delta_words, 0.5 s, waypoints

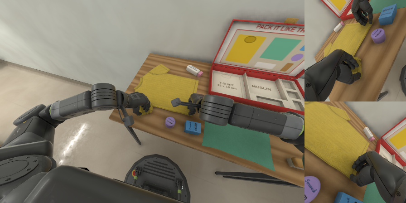R 167 438 238, 0 100 0, 23 0 97, 17, tips 15 31 124, 21 63 125, 4 63 125, -12 63 122, -28 66 110. L -63 439 236, 0 100 0, -78 1 -62, 17, tips 15 -31 125, 21 -63 125, 4 -63 125, -12 -64 122, -28 -66 109. Base. Camera 455, -3 83 56, 100 4 0

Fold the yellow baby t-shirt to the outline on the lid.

R left 1 down 5 near 1 close 3t501504499i500499500m500500500r500495500l500495500 L down 3 tipaway 0 open 1t500501500i500500500m500500501r500499500l500500500 B500500500
